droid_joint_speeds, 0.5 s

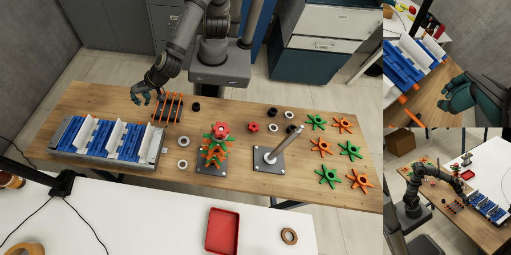R joints -6 17 -28 117 -48 41 106, 415 -236 95, 4 -7 -100, 1 -100 7, 13, tips 12 26 104, 18 53 105, 3 52 106. Torso joints 494. Base. Camera 818 16 652, -50 -8 -86, -15 99 0

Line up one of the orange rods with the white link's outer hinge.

[-0.06, -0.16, -0.03, 0.37, -0.12, -0.08, 0.18, 0.84, 0.000, 0.000, 0.000, 0.000, 0.000, 0.000, 0.000, 0.000, 0.000, 0.000, 0.000, 0.000, 0.000]
